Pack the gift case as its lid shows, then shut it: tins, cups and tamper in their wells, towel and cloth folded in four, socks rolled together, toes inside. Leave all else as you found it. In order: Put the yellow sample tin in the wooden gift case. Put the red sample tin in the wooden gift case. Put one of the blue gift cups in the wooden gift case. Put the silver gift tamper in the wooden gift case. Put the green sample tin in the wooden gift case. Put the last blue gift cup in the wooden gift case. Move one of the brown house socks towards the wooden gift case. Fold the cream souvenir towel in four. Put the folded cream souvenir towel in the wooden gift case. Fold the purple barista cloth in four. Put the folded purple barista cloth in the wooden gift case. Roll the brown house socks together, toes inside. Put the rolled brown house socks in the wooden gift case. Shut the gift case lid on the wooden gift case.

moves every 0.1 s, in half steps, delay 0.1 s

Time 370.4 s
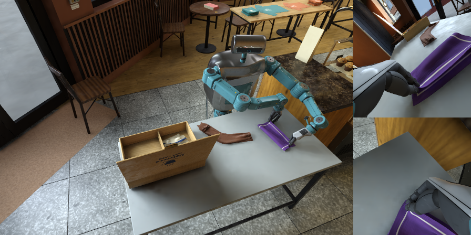C544 R672786528456588485583547529000t515540625i520551626m502548626e604726512 L692786477483598503590514542000t513460625i523453625m503449626e716733551

hold
Rt502521491i500484493 Lt504478491i496512494
Rt502514494i500490496m502497497 Lt504485494i497506497m501502498
Rt501500498i502503499m502508499 Lt503500498i498493500m501493499
Rt502490500i502511500m501513500 Lt502510500i499486501m501487500
Rt501489500i502515500m501515499 Lt503513500i499484500m501488500
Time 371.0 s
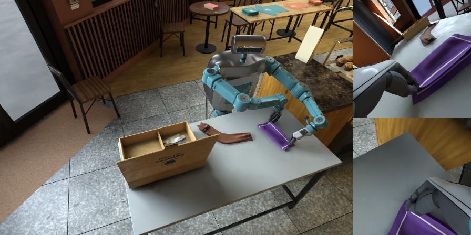C544 R672786528456588485583547529000t514540624i520552626m503551626e605726512 L692786477483598503590514542000t513459624i522451625m503447625e716733551

Rt501490501i501512500m501511500 Lt502512500i499487500
Rt500496500i501504500m501505500 Lt500505500i499494500m500497500
Ri501502500 Li500499500
hold
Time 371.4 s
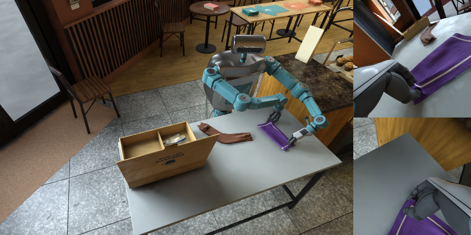C544 R672786529455588485583547529020t515529624i521564625m504565625e605726512 L692786476483598503590514542022t516471624i521435625m504435625e716733551

Lt500499500
hold
Ri500501501
hold
Rt500496501i499505501m500504501 Lt500504500i500497500m500497500
R502498499t500495500i499508500m500506500 L502498499t500505500i500495500m500496500
R503494501i499509500 L502492499m500496500
R505488502501500497500i500507500 L503484501
